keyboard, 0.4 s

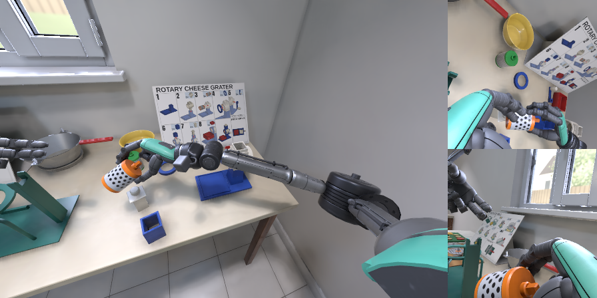R -229 307 282, -73 64 -23, -66 -57 49, 48, tips 15 13 124, 25 78 125, 6 75 125, -10 42 56, -22 42 51. L -350 176 205, 98 11 17, 20 -71 -67, 77, tips 15 -1 124, 24 -93 126, 6 -93 125, -10 -40 66, -21 -39 60. Base. Camera 471, 3 62 78, 100 -6 0

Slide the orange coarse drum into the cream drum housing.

R> d37 r19 w11 k11 e8 j7 x14 L> d47 f57 w35 k14 q5 l6
